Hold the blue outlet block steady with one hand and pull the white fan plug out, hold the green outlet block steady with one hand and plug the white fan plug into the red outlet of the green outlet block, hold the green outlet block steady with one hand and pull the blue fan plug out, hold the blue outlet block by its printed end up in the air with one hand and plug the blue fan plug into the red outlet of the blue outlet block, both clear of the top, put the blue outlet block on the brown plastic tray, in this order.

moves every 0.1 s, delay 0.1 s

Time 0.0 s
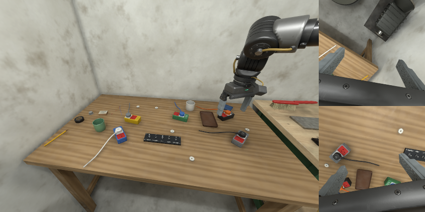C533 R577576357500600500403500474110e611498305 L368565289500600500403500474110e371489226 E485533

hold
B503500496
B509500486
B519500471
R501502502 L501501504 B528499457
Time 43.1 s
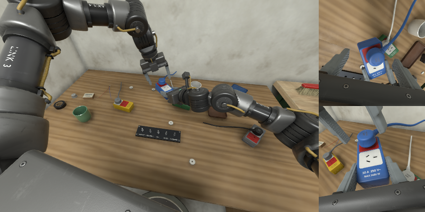C548 R508602371449543575584505554054e605578297 L499593380549587506586450511092e412523343 E519547

R501492500499500505500 L492499499505500457500e417562479
R501492500500500505500 L495501499505500457500
R501493499500500504500 L499502499505500460500
R500494499500500504500 L504504501505500464500
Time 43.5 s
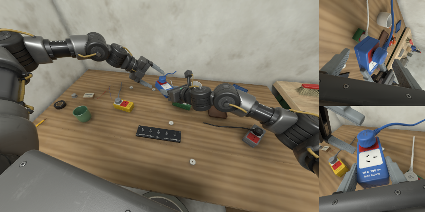C548 R508599371447540574583511554054e606579296 L497593380586551510550414507092e385548334 E519547

R500495500500500503500 L509504502504500472500
R501497500500500502500 L515505502502500481500
R501497500 L519503502501500489500
R501498500500500501500 L519503501
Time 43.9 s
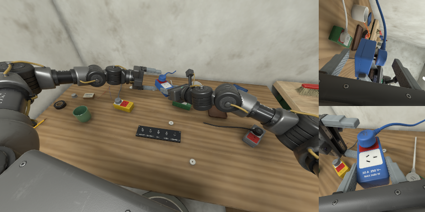C548 R508598371445539574583514554054e606579296 L501594381598518511518402503092e386562334 E519547

R500499500 L514502501
L509502501
L505501500
hold
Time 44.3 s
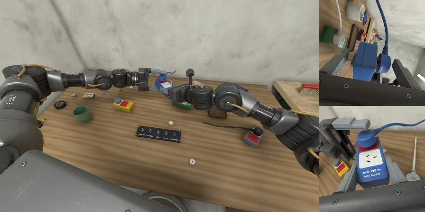C548 R508598371445539574583514554054e606579296 L506595382598516512516401503092e389563336 E519547

hold
L500500500
hold
L500500500500500500460
L500500500500500500460
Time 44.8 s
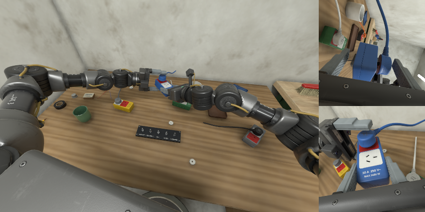C548 R508598371445539574583514554054e606579296 L506595382598516512516401503092e389563336 E519547

L500500499500500500460
L500499499500500500460
L500499500500500500460
R501499500501500500500 L500500500500500500460
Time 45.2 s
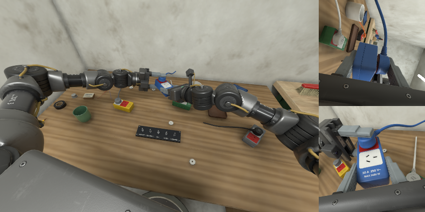C548 R508597371445539574583515554054e606579296 L506596382598516512516401502055e389563336 E519547

L500499500500500500460
L500499499500500500460
R500500499 L500499499500500500460
hold
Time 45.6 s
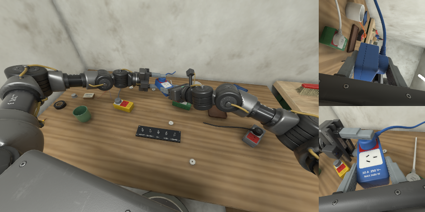C548 R508597371445538574583514554054e606579295 L506596381598516512516401502054e389563336 E519547

hold
hold
L500499500
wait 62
L500499500499500500526
hold
hold
hold
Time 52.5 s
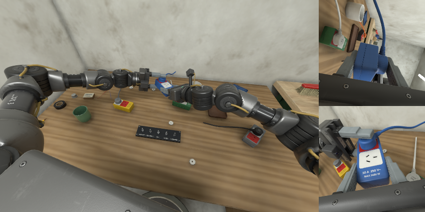C548 R508598371445539574583514554054e606579295 L506595382598516512516401502071e389563336 E519547

hold
hold
L499500499
L491499498
L480496497
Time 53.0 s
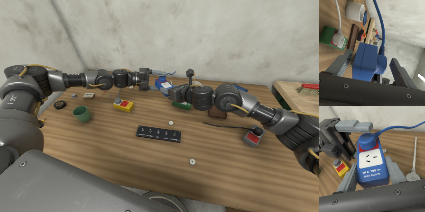C548 R508598371445539574583514554054e606579295 L505595381598516512516401503080e388563336 E519547

L465490496e473490482
R502499499 L454484494e467486476
R510500500500503499500 L460473494e469483476
R522501500500506499500 L475464496e478483482
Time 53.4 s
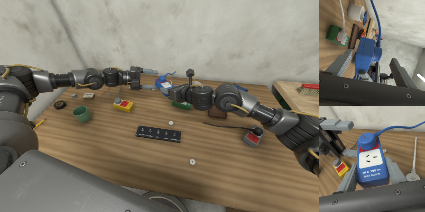C548 R510598371446539575584514553054e607579295 L489589379598516512516401503080e376558327 E519547

R538501500499510498500 L491464498e489485491
R552502501499513497500 L499473499
R559501501499515496500 L501485500
R561502501499516496500 L500494500
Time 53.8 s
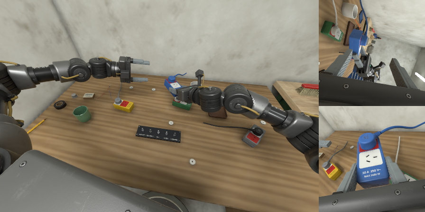C548 R529599372461542582592511538054e616577290 L487578379598516512516401503080e373554325 E519547

R561501500499516496500
R562502500499516496500
R563502500499517496500
R563503500500517496500
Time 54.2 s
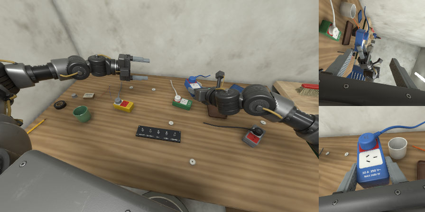C548 R551599372480545587598507519054e626575283 L487577379598516512516401503080e373553325 E519547

R561507500500517496500
R560513500500516496500e518499482
R551523499500513497500
R538531499501510498500
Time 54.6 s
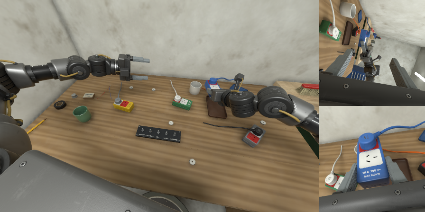C548 R576603372503545589600501496054e633575275 L487577379598516512516401503080e373553325 E519547

R523536499501507498500
R511534499
R503525499
R500516499
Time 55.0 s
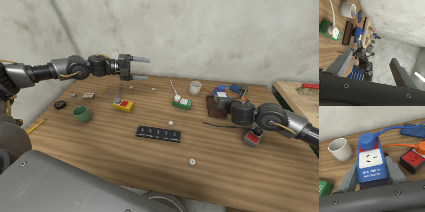C548 R584618372511545589599499488054e634581271 L487577379598516512516401503080e373553325 E519547

R499507500
hold
R500500500
hold
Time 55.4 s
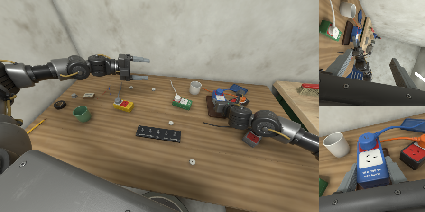C548 R585621372511545589599500488054e634582271 L487577379598516512516401503080e373553325 E519547

hold
R500501500
R500503500
R499507500
R499511499
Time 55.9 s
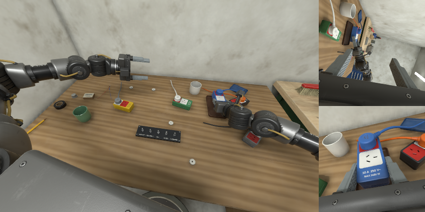C548 R585622372511545589599499488054e634583271 L487577379598516512516401503080e373553325 E519547

R499514499
R499515500500500500500
R499514500
R500513500
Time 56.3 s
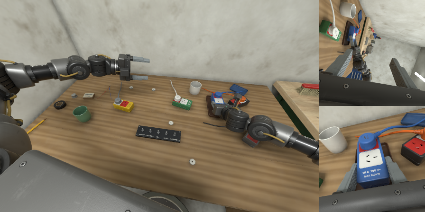C548 R584628372511545589599500488054e632585271 L487577379598516512516401503080e373553325 E519547

R500510499
R500506499
hold
hold
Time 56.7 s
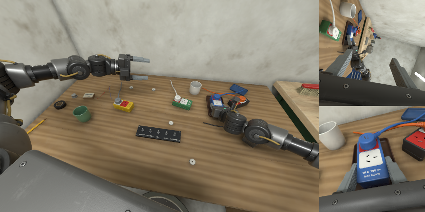C548 R584630372511544589599500488054e632586271 L487577379598516512516401503080e373553325 E519547

hold
R500504500499500500513
hold
hold
hold
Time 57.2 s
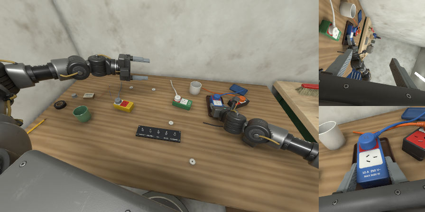C548 R584632372511545588599500488067e632587271 L487577379598516512516401503080e373553325 E519547

hold
hold
R500496498
R500490496
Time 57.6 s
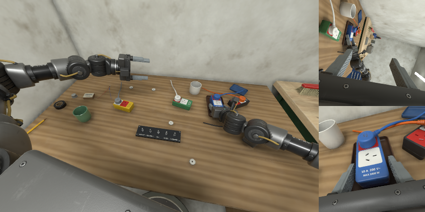C548 R584631372511545588599500488067e632586271 L487577379598516512516401503080e373553325 E519547

R500479493
R499467488
R498458485
R498455484e507482500
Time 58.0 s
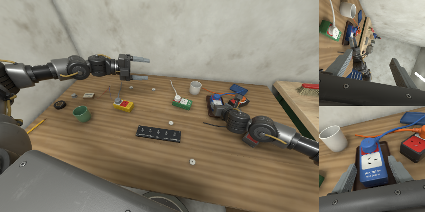C548 R584621368511545589599500488067e635582269 L487577379598516512516401503080e373553325 E519547

R499461487
R499473491500500500500
R500485495
hold
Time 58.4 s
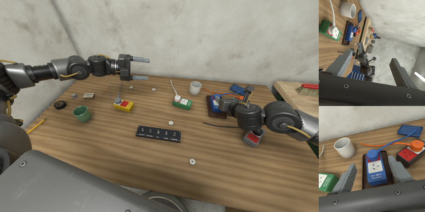C548 R583607363511545589599500488067e637577270 L487577379598516512516401503080e373554325 E519547

R500499500
hold
hold
hold
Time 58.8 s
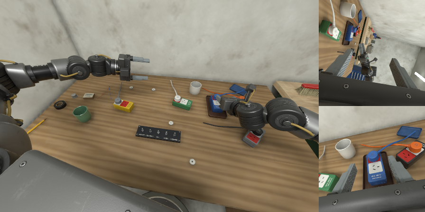C548 R583607363511545589599500488067e636577270 L487577379598516512516401503080e373554325 E519547

hold
hold
hold
hold
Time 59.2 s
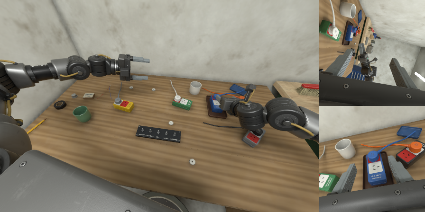C548 R583607363511545589599500488067e636577270 L487577379598516512516401503080e373554325 E519547

hold
hold
hold
hold
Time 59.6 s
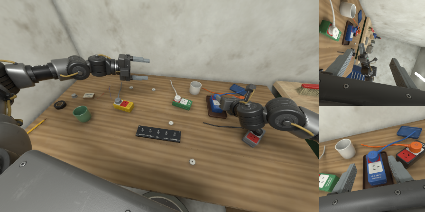C548 R583607363511545589599500488067e636577270 L487577379598516512516401503080e373554325 E519547

done
